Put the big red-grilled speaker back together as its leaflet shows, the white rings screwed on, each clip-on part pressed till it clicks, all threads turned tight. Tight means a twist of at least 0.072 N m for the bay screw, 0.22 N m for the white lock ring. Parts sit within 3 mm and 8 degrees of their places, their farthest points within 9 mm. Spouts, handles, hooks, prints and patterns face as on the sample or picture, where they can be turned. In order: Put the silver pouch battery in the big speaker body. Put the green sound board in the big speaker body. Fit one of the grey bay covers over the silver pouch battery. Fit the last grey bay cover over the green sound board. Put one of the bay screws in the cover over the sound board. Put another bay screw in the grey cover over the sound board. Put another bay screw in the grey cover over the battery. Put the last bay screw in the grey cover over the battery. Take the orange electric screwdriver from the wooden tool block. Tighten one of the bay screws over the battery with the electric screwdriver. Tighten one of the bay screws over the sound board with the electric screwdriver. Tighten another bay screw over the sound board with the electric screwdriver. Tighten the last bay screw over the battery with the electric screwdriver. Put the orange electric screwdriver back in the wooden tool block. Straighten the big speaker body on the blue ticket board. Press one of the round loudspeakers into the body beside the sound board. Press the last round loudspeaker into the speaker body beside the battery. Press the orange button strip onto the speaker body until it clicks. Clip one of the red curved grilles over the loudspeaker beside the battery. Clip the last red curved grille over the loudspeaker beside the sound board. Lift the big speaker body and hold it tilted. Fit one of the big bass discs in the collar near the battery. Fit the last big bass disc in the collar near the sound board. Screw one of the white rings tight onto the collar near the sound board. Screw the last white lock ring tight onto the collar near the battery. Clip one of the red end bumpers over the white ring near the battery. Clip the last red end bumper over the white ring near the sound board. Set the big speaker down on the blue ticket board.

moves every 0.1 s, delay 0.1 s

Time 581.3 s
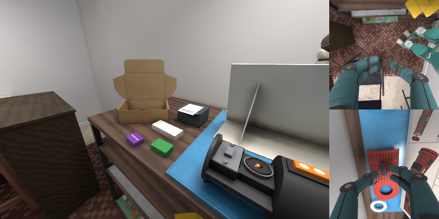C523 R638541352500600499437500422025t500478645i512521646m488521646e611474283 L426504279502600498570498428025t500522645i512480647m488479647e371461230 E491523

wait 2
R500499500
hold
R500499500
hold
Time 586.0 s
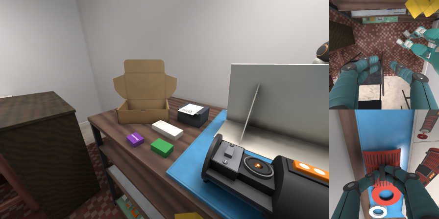C523 R638548352500600500437500422009t500483646i512509647m488509647e610478284 L426504279502600498570498428025t500522645i512480647m488479647e371461230 E491523

R499476499
R495465498
R491455495
R486449491
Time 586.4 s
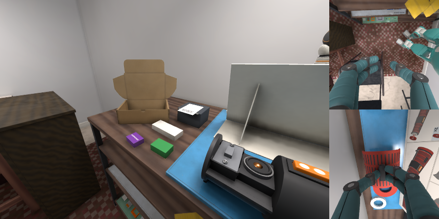C523 R636533351500600500437500422009t500483646i512509647m488509647e617468279 L426504279502600498570498428025t500522645i512480647m488479647e371461230 E491523

R485447490
R485447490
R484446491499501500500
R484446491
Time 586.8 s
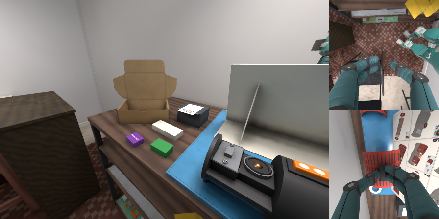C523 R629509347501600500437501423009t500483646i512509647m488509647e622456272 L426504279502600498570498428025t500522645i512480647m488479647e371461230 E491523

R484447491
R485447490
R483447490
R480450488
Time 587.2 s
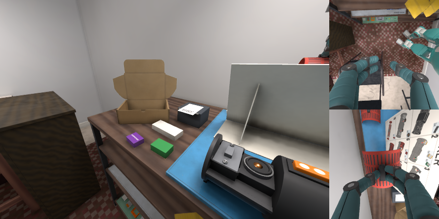C523 R622485342500600500436500423009t500483646i512509647m488509647e621447270 L426504279502600498570498428025t500522645i512480647m488479647e371461230 E491523

R471463482
R461477476
R455489472
R453496471e508493486
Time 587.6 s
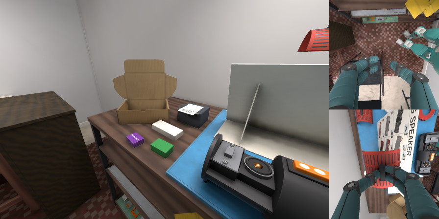C523 R606473333501600501436501423009t500483646i512509647m488509647e623443265 L426504279502600498570498428025t500522645i512480647m488479647e371461230 E491523

R452500471499501500500
R451501470
R451502470
R451501470
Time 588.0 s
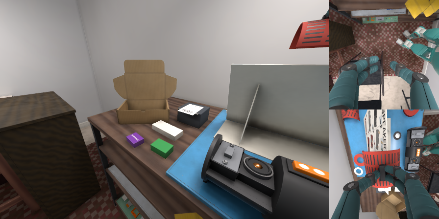C523 R584473320501600500436501423009t500483646i512509647m488509647e625441262 L426505279502600498570498428025t500522645i512480647m488479647e371461230 E491523

R451501471
R452504471
R456516473
R461530477500501500500
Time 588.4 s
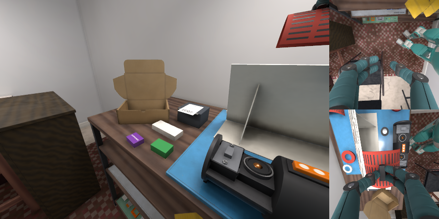C523 R564477307501600500436501423009t500483646i512509647m488509647e622440266 L426504279502600498570498428025t500522645i512480647m488479647e371461230 E491523

R469541482
R475548485i500490496e497508508
R479551487
R479550487
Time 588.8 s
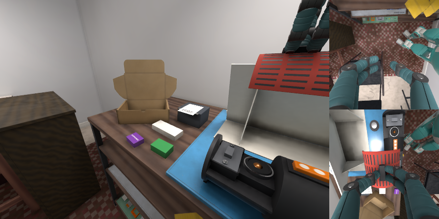C523 R552497300501600501435501424009t500483646i512509647m488509647e619443270 L426504279502600498570498428025t500522645i512480647m488479647e371461230 E491523

R479550487
R480549488500501501500
R485544491
R491537495
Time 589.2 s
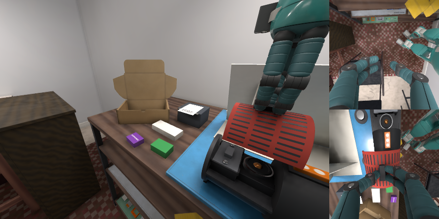C523 R543518295500600500434500424009t500483646i512509647m488509647e615452278 L426504279502600498570498428025t500522645i512480647m488479647e371461230 E491523

R496526498500500500500
R499516499
R500507500
R501502500
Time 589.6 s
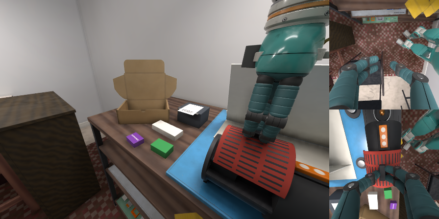C523 R542526294500600500434500425009t500483646i512509647m488509647e614456280 L426504279502600498570498428025t500522645i512480647m488479647e371461230 E491523

hold
hold
R497504500501498500500
R494507499502497500500
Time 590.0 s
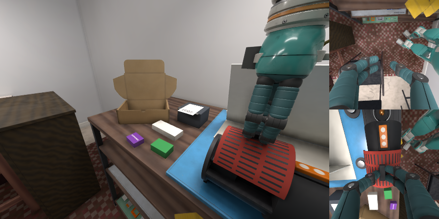C523 R542527294500600500435500424009t500483646i512509647m488509647e614457280 L426504279502600498570498428025t500522645i512480647m488479647e371461230 E491523

R494510499
R496511500502498499500
R498510500
R500511500t500518492i500491498
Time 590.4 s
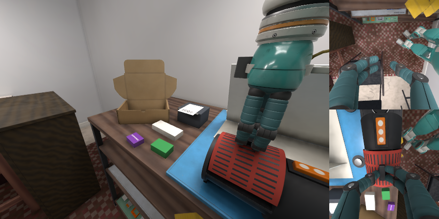C523 R539530294501600502437502422009t500482646i512509646m488508646e612459282 L426504279502600498570498428025t500522645i512480647m488479647e371461230 E491523

R502511499
R503512499t500518492i500489496m500490495
hold
R503512500
hold
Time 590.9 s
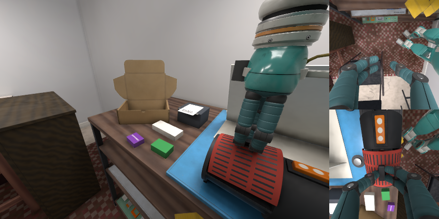C523 R539531294501600502437502422009t500482646i512509644m488508646e612459283 L426505279502600498570497428025t500522645i512480647m488479647e371461230 E491523

hold
R502507500e501499500
R502503500
R501504500
R501507500
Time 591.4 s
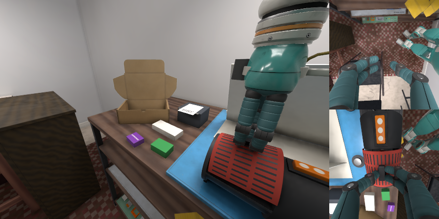C523 R539530294501600501437502422009t500482646i512509644m488508646e611458283 L426504279502600498570497428025t500522645i512480647m488479647e371461230 E491523

R501510500
R501511501
R501512501
hold
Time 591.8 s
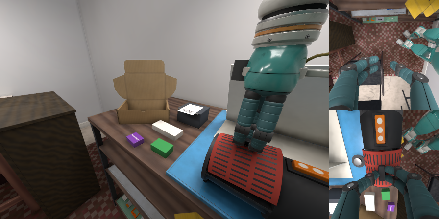C523 R539530295501600502437502422009t500482646i512509644m488508646e611458283 L426504279502600498570498428025t500522645i512480647m488479647e371461230 E491523

hold
R501507501
R500503501
R500504502
R500507501
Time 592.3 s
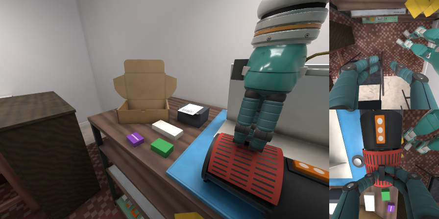C523 R539530294501600501437502422009t500482646i512509644m488508646e611458283 L426504279502600498570498428025t500522645i512480647m488479647e371461230 E491523

R500510501
R500511501
R500512502
hold
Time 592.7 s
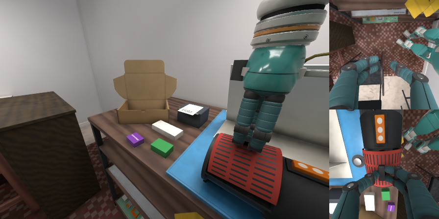C523 R539530295501600502437502422009t500482646i512509644m488508646e611459283 L426504279502600499570498428025t500522645i512480647m488479647e371461230 E491523

hold
R500509502
R500505502
R500500502
R499496502
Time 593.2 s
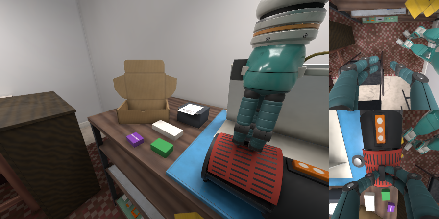C523 R539530295501600501437502422009t500483646i512509645m488508646e611458283 L426504279502600498570498428025t500522645i512480647m488479647e371461230 E491523

R499493502
R499492501t500516493i500488496m500487494
R499495500
hold
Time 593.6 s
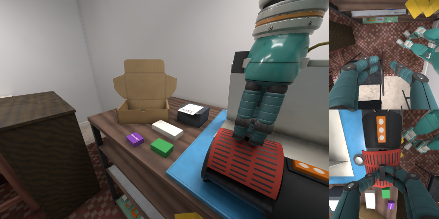C523 R538527295501600502437502422009t500483646i512509646m488509646e611457283 L426504279502600499570498428025t500522645i512480647m488479647e371461230 E491523

hold
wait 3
R500502500
hold
hold
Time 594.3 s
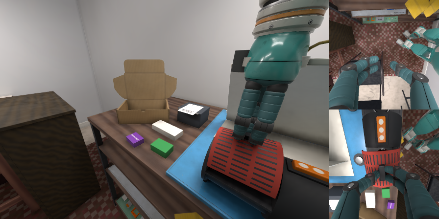C523 R538528295501600502437502422008t500483646i512509646m488509646e611457282 L426504279502600499570498428025t500522645i512480647m488479647e371461230 E491523

hold
R500501499499501502500
R501501498499502503500
R503501497500503503500t500516494i500487495
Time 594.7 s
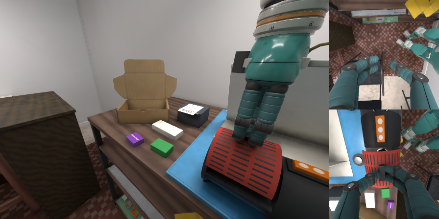C523 R538528295499600501436500423009t500483646i512509646m488509646e612457281 L426504279502600498570498428025t500522645i512480647m488479647e371461230 E491523

R503501497500503502500
R501501499499502501500
R500501500
hold
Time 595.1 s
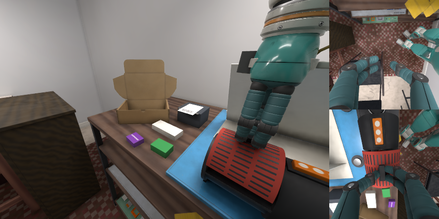C523 R539528294496600501434498425009t500483646i512508646m488509646e614457280 L426504279502600498570498428025t500522645i512480647m488479647e371461230 E491523

hold
hold
R502502500500499500500
R503503500
R502504500i500487494m500488495
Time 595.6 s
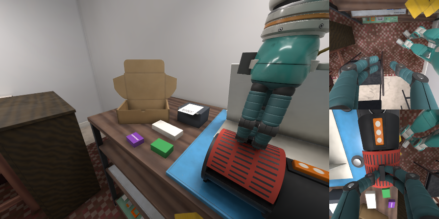C523 R540529294496600501435498424009t500483646i512508646m488509646e614458280 L426504279502600498570498428025t500522645i512480647m488479647e371461230 E491523

R500504500
R499505500
R500505500
R500504500
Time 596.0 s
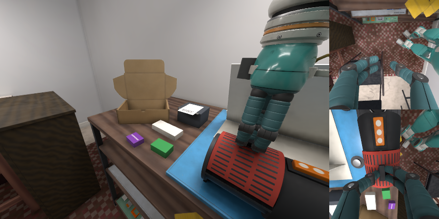C523 R540530294496600501435498424008t500483646i512508646m488509646e614458280 L426504279502600498570498428025t500522645i512480647m488479647e371461230 E491523

R500504500
R500504500
R500503500t500516494i500486493
hold
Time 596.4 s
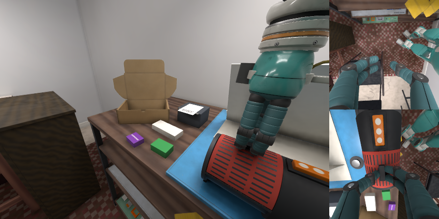C523 R540532294496600501435498424008t500483646i512508646m488509646e614460280 L426504279502600498570498428025t500522645i512480647m488479647e371461230 E491523

R501502500
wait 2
R501503500
R501506500
R500509500
R500511500500500500500
R501513500t500517493i500489496m500489495
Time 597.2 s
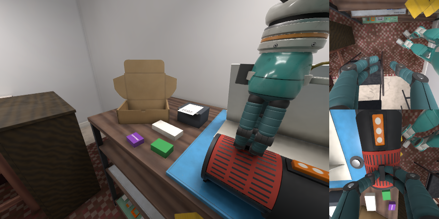C523 R540532294497600502435499424008t500483646i512508646m488508646e614460281 L426504279502600498570498428025t500522645i512480647m488479647e371461230 E491523

R501514500
hold
R501513500
hold
R501514500
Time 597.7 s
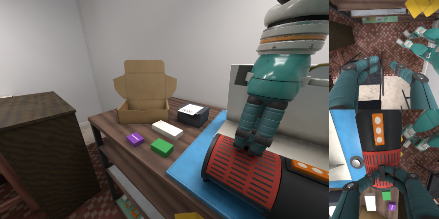C523 R540533294497600502435500424009t500482645i512508645m488509646e614460281 L426505279502600498570498428025t500522645i512480647m488479647e371461231 E491523

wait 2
R500501502500500500500
hold
R500501501
hold
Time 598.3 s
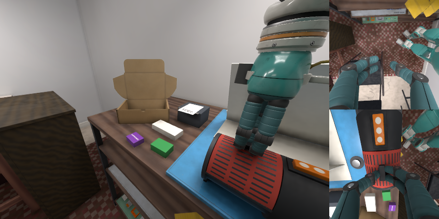C523 R539532294497600501435499424009t500483646i512509646m488509646e614460281 L426504279502600498570498428025t500522645i512480647m488479647e371461230 E491523

R500500500500500500500
hold
hold
hold
Rt500512496i500492497m500491497
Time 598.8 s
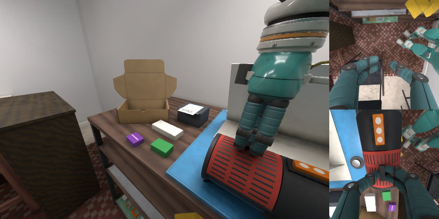C523 R540532294497600501435499424010t500482646i512509646m488509647e614460281 L426504279502600499570498428025t500522645i512480647m488479647e371461230 E491523

Rt500503499i500497499m500497499
Rt500499500i500501500m500501500
Rt500498500i500502500m500502500
Rt500497500i500503500m500503500
Rt500496500i500505500m500505500
Rt500495499i500510500m500509500
Rt500499499m500508500
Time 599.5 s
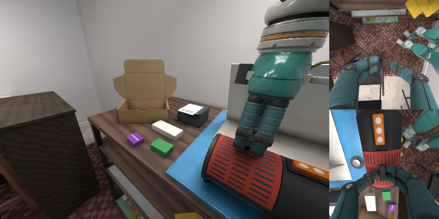C523 R540532294497600502435499424020t500477646i512515646m488515647e614460281 L426504279502600498570498428025t500522645i512480647m488479647e371461230 E491523

hold
hold
hold
R500502499
R501501499500500501500
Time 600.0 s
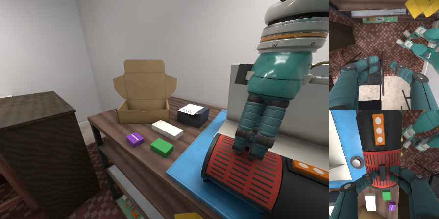C523 R540532294497600502435499424026t500478645i512521646m488520647e614460281 L426504279502600498570498428025t500522645i512480647m488479647e371461230 E491523

R501489499
R503475501
R509466507
R516463514
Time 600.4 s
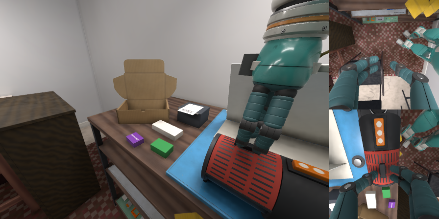C523 R541525294496600502435499424026t500478645i512521646m488520647e616455278 L426504279502600498570498428025t500522645i512480647m488479647e371461230 E491523

R523461520
R527460524499500499500
R528460525
R528461526500501499500
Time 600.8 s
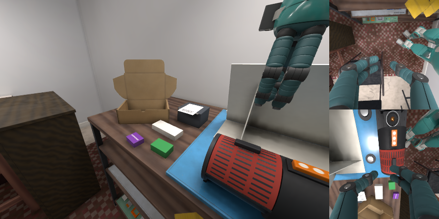C523 R551507304497600501435499424026t500478645i512521646m488520647e621449271 L426504279502600498570498428025t500522645i512480647m488479647e371461230 E491523

R530462526
R533465524
R540474521
R548483517
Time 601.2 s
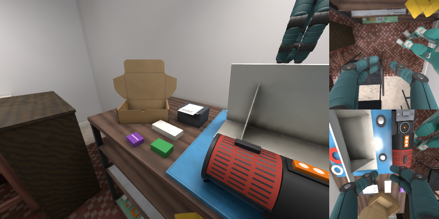C523 R566491314497600501434499425026t500478645i512521646m488520647e624445265 L426504279502600498570498428025t500522645i512480647m488479647e371461230 E491523

R553493513
R554499511501501499500
R554500510
R555500510e509497483
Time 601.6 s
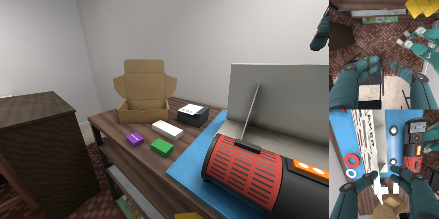C523 R586488319498600502434500425026t500478645i512521646m488520647e629446259 L426504279502600498570498428025t500522645i512480647m488479647e371461230 E491523

R555501510500500499500
R554500510
R554501510
R554500510501501498500
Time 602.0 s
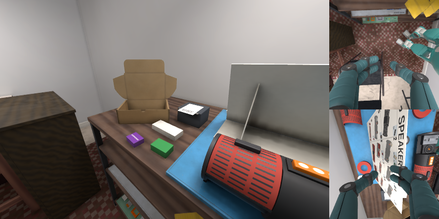C523 R611488324499600502433500425026t500478645i512521646m488520647e632445253 L426504279502600498570498428025t500522645i512480647m488479647e371461230 E491523

R554500510
R554501510
R554505509
R552512507
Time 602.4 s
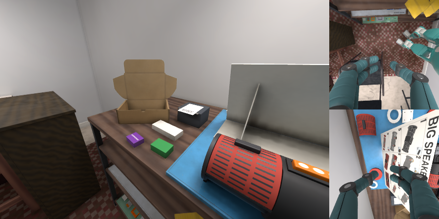C523 R638489328500600502433501426026t500478645i512521646m488520647e632447255 L426504279502600498570498428025t500522645i512480647m488479647e371461230 E491523

R545525501
R537536495501501498500
R532543491
R529546489
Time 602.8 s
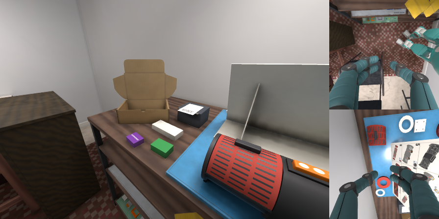C523 R657501327501600502432502427026t500478645i512521646m488520647e633452255 L426504279502600498570498428025t500522645i512480647m488479647e371461230 E491523

R528547489
R528547490
R528547490501501499500e502514504
R527545490
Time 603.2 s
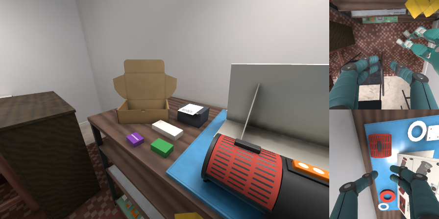C523 R670522322502600502432503427026t500478645i512521646m488520647e634459255 L426504279502600498570498428025t500522645i512480647m488479647e371461230 E491523

R523538491
R518531493
R513521495
R508512497
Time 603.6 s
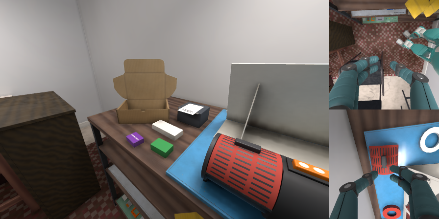C523 R679537319502600503432504427026t500478645i512521646m488520647e634466258 L426504279502600498570498428025t500522645i512480647m488479647e371461230 E491523

R503505499
hold
R500500500
hold
hold
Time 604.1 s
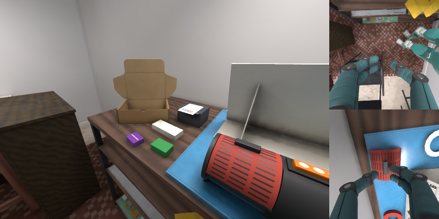C523 R681540318503600503432504427026t500478645i512521646m488520647e633468259 L426504279502600498570498428025t500522645i512480647m488479647e371461230 E491523

hold
hold
R500499500
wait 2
R500501500
R499505500499500501500
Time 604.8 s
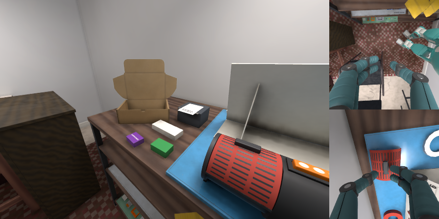C523 R681539318503600503432504427026t500478645i512521646m488520647e633467259 L426504279502600498570498428025t500522645i512480647m488479647e371461230 E491523

R499509500497500502500
R499513500
R499515500499501501500
R499514499
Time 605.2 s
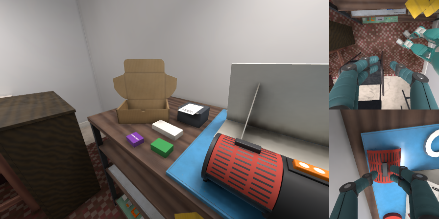C523 R680545318500600500431500427026t500478645i512521646m488520647e631473263 L426504279502600498570498428025t500522645i512480647m488479647e371461230 E491523

R500511500
R500506500
hold
hold
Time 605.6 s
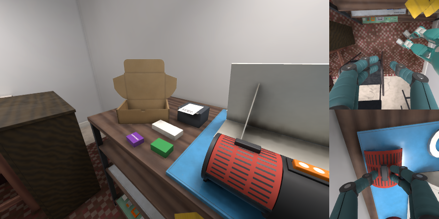C523 R680548318500600500431500428026t500478645i512521646m488520647e630475264 L426504279502600498570498428025t500522645i512480647m488479647e371461230 E491523

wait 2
R500501500
hold
R500502500
hold
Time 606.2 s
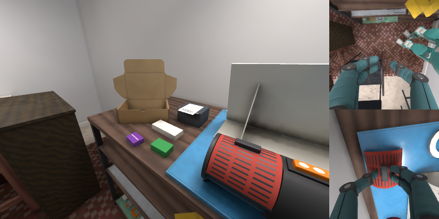C523 R680548318500600500431500428026t500478645i512521646m488520647e630475264 L426504279502600498570498428025t500522645i512480647m488479647e371461230 E491523

hold
Rt500504500i500496500m500496500
Rm500495500
Rt500504500i500496500m500495500
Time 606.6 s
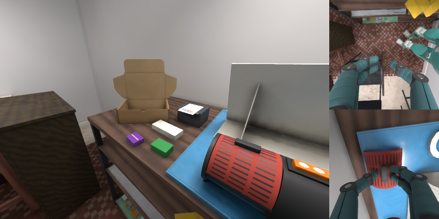C523 R680548318500600500431500428021t500480645i512518646m488519647e630476264 L426504279502600498570498428025t500522645i512480647m488479647e371461230 E491523

Rt500504500i500496500m500494499
R500501501t500505500i500496500m500494499
Ri500496500
Rt500505500i500495500m500494500
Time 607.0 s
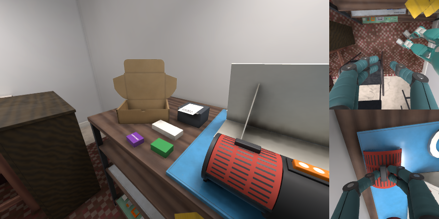C523 R680548318500600500431500428015t500483646i512516647m488516647e630476264 L426504279502600498570498428025t500522645i512480647m488479647e371461230 E491523

Rt500500499i500495500m500495500
Ri500494500m500494500
Rt500500499i500493499m500493499
R501502501i500493499m500493499
R501502501t500501500i500493499m500493499
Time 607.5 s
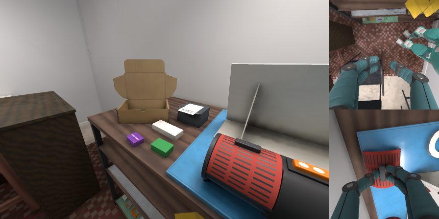C523 R680548318500600500431500428013t500481646i512511647m488511648e630476264 L426504279502600498570498428025t500522645i512480647m488479647e371461230 E491523

Ri500493499m500493499
Rt500505498i500496498m500495498
R501502501t500512496i500493496m500492496
Rt500517493i500489494m500489494
Rt500517493m500488494
Ri500489495m500488495
